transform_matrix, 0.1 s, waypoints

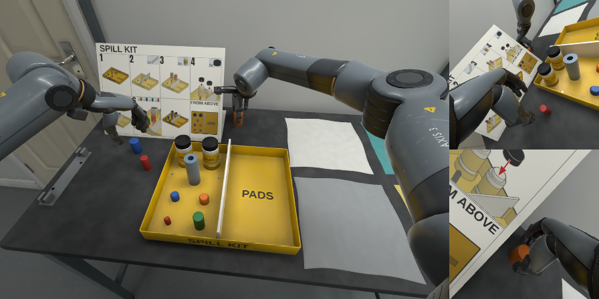R 754 -193 48, 0 0 -100, 98 -18 0, 49, tips 17 14 124, 27 79 125, 6 80 125, -16 80 121. L 595 141 146, 0 0 -100, -65 76 0, 47, tips 17 -15 123, 26 -78 125, 6 -78 124, -15 -79 121. Base. Head -11 46. Camera 129 -16 519, 68 -14 -72, -20 -98 0
right matrix: 0.178 0.984 -0.002 0.754 0.984 -0.178 -0.003 -0.193 -0.003 -0.002 -1.000 0.048; gripper: 0.049; thumb: 0.017 0.014 0.124; index: 0.027 0.079 0.125; middle: 0.006 0.080 0.125; ring: -0.016 0.080 0.121
left matrix: -0.759 -0.651 0.002 0.595 -0.651 0.759 -0.004 0.141 0.001 -0.004 -1.000 0.146; gripper: 0.047; thumb: 0.017 -0.015 0.123; index: 0.026 -0.078 0.125; middle: 0.006 -0.078 0.124; ring: -0.015 -0.079 0.121
base: 0.000 0.000 0.000
head: -0.201 0.798

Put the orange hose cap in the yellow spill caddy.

right matrix: 0.181 0.983 -0.003 0.753 0.983 -0.181 -0.003 -0.194 -0.004 -0.002 -1.000 0.043; middle: 0.006 0.079 0.125; ring: -0.016 0.079 0.121
left matrix: -0.759 -0.651 0.002 0.594 -0.651 0.759 -0.004 0.142 0.001 -0.004 -1.000 0.146; middle: 0.006 -0.077 0.124; ring: -0.016 -0.079 0.121
base: 0.000 0.000 0.001
head: -0.193 0.799
